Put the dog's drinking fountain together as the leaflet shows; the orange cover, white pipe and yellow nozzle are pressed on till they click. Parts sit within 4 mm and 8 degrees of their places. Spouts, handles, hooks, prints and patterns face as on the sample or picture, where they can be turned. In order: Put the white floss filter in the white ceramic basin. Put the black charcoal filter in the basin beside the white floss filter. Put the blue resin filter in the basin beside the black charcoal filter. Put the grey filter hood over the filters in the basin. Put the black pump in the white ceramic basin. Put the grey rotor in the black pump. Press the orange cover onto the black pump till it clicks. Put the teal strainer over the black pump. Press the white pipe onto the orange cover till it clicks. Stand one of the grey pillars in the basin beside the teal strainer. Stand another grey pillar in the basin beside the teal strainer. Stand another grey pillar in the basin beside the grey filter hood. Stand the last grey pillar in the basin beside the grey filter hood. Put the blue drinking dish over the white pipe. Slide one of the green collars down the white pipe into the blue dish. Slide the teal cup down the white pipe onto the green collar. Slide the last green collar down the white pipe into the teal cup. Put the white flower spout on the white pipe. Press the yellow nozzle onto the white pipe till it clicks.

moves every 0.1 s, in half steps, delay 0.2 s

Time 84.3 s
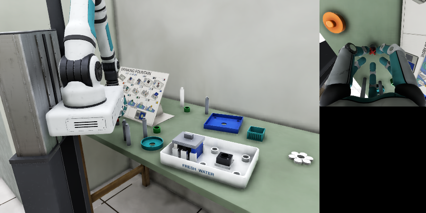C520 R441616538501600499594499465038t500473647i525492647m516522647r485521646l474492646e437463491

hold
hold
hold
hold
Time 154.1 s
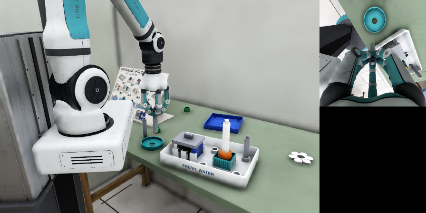C520 R498584457499600501583501445013t500486645i513496645m508512645r491512645l486495645e450453399

R591502435
R589500435i467509473r522473473l532512473
R589500435
R589502437
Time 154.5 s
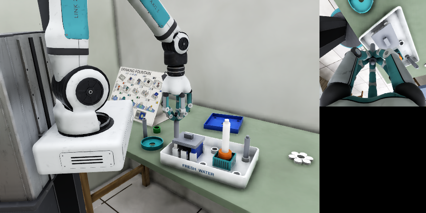C520 R515584445499600501583501445013t500486645i513496645m508512645r491512645l486495645e454453401

R591502437
R591500435
R589500435
R584508438
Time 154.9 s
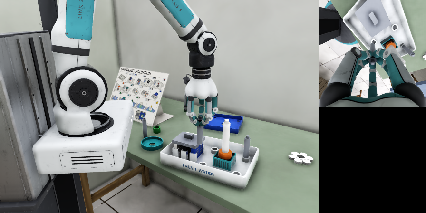C520 R536584430499600501583501445013t500486645i513496645m508512645r491512645l486496645e467455403

R580518441
R566534453498500498500
R545552467
R524558482
